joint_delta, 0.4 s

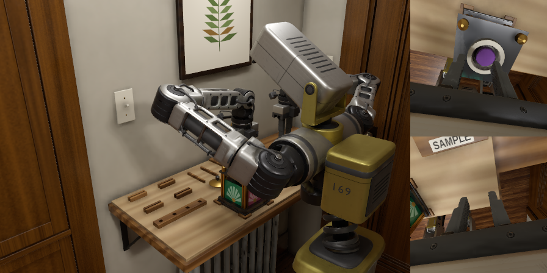R joints 124 75 -111 125 -76 95 -128, 335 -301 183, 0 0 -100, -5 -100 0, 33. L joints 116 15 -99 113 -67 79 -89, 312 -9 181, 0 0 -100, -6 -100 0, 43. Torso joints 418. Base. Camera -369 841 702, 66 -66 -37, -71 -70 -2

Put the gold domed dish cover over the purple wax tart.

R472284491419540403602500 L522704472620491525418497 T501 B500500500
